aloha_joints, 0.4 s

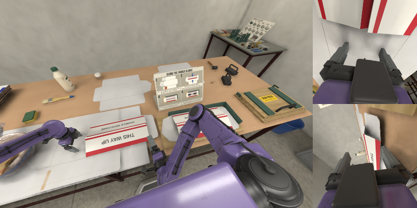R joints 70 16 40 125 -89 152 -25, 347 -55 916, 97 13 -20, -20 1 -98, 94. L joints 97 59 51 86 -65 -66 -51, 506 399 861, 0 0 -100, -100 4 0, 93. Torso joints 833. Base. Head -17 50. Camera 121 -24 1545, 62 -19 -76, -29 -96 0
[1.686, 1.038, 0.881, 1.499, -1.134, -1.160, -0.891, 0.99, 1.221, 0.272, 0.694, 2.184, -1.547, 2.644, -0.430, 1.00, 0.833, 0.000, 0.000, 0.000, -0.294, 0.871]

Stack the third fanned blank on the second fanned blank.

[1.669, 1.032, 0.880, 1.486, -1.137, -1.143, -0.904, 1.00, 1.270, 0.289, 0.697, 2.051, -1.236, 2.300, -0.098, 1.00, 0.832, 0.000, 0.000, 0.000, -0.294, 0.871]
